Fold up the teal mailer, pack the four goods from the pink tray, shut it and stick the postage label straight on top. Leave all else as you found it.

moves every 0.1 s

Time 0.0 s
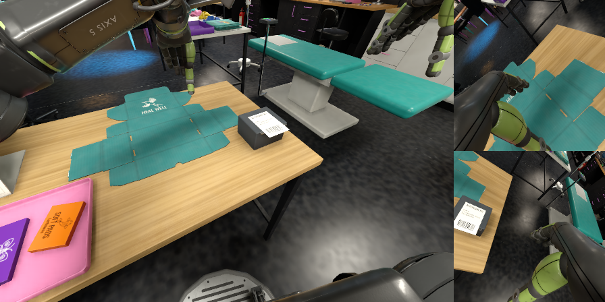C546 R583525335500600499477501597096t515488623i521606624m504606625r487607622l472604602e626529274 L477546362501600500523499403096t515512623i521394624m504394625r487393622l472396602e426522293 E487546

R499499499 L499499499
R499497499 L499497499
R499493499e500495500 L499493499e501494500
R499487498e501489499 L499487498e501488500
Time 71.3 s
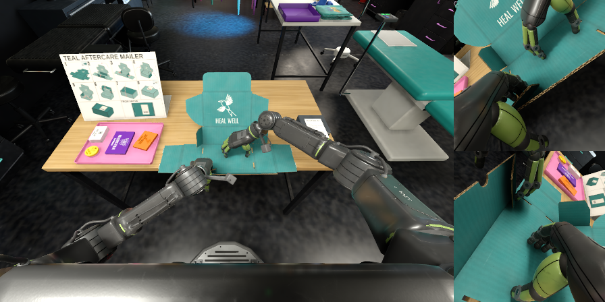C555 R514652355499600501400499503076t515502625i521592625m504593625r487593622l472595607e583589300 L484647325500600500498500400076t516499624i521408626m504407625r487407622l472406607e419618263 E500554

L499500500
Rt502500500
L499500499
Rm500503500
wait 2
Rt503500500 L483496513500508501500
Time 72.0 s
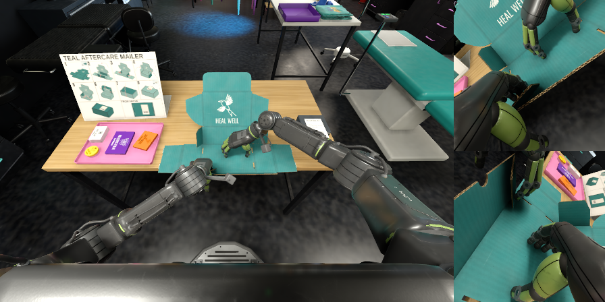C555 R514652355499600501400499503076t515502624i521592625m504593625r487593622l472595607e584589300 L484648325500600500498500400076t516499624i521408626m504407625r487407622l472406607e419617263 E500554

L465492525500516501500
Rt503499500m501502500 L453490524500518500500
L450490516500517499500t499502500i500498500m500498500r500498500l500498499
L456484513500516499500i500497500
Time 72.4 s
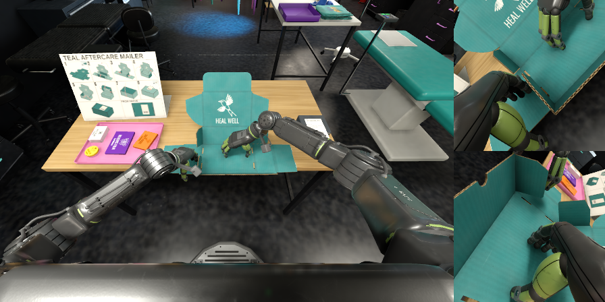C555 R514652355499600501400499503076t515501624i521592625m504592625r487593622l472595607e584589300 L464644335500600499471499404078t515500624i521407626m504406625r487406622l472405607e401606263 E500554

Rm500502501 L467478514501516500500
L486480512501516500500t500501500
R504503497 L502486509500518500500l500501500
R516491498499503499500 L510490508500519500500
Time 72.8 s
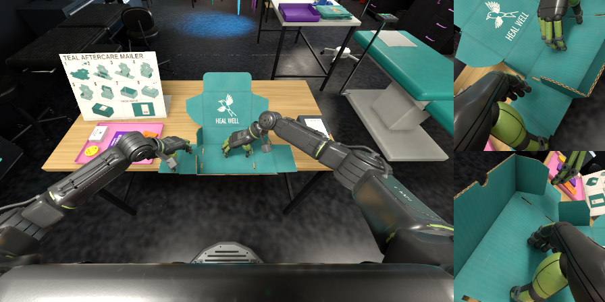C555 R515651354499600500400499503077t517501624i521592625m504594626r487593622l472595607e584589299 L459636340500600500447500415081t515501624i521406626m504406625r487405622l472405607e392596266 E500554

R531479498499506498500t501500500m500502501 L511490508500519500500l500501501
R541477497500510499500t499500500m500499500 L512490507500519500500l500501501
R547484493500513499500t498500500m500498499 L512490506500519500500l500501501
R550489492500515500500 L511490506501519500500l500499500
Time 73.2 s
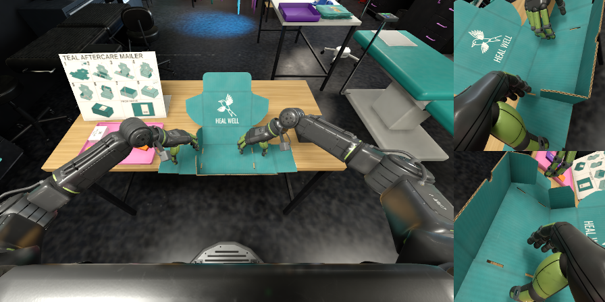C555 R532644353501600500402501519077t516501624i521592625m504593625r487593622l472595607e599585293 L463633343500600500425500433081t515501624i521406626m504406625r487405622l472406607e393592273 E500554

R549490494500516500500e538488476 L510490507501519500500
R549492496500515500500 L510491508500519500500
R549494500500514500500 L510491508500519500500
R549497504500514500500 L509490508500519500500
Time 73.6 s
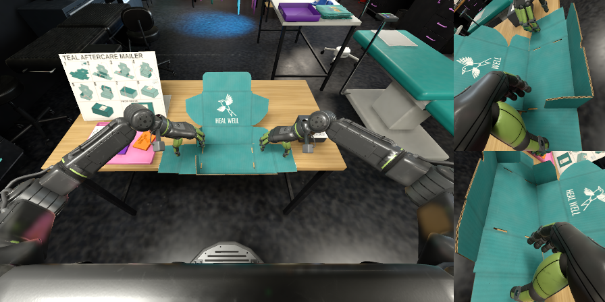C555 R551641352501600500408501538077t515501624i521592625m504593625r487593622l472595607e613580283 L467629347500600500411500454081t515501624i521406626m504406625r487405622l472404607e397590281 E500554

R548499508500513500500 L509491507500519500500
R544502516500512500500 L510491507500519500500
R536504525499510500500 L511491507501518500500
R519506536 L518494508501518500500
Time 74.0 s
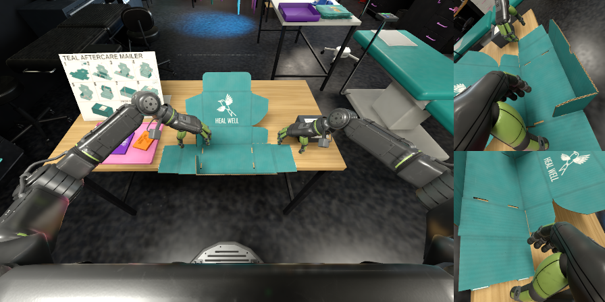C555 R571643361500600499417501555077t515501624i521592625m504593625r487593622l472595607e616579280 L472625351500600500401500484081t515501624i521406626m504406625r487405622l472404607e404588289 E500554

R502507543 L527499507500516500500
R490508545501499499500 L537507504500510500500
R482508541501498499500 L542516500
R470508526 L533530498
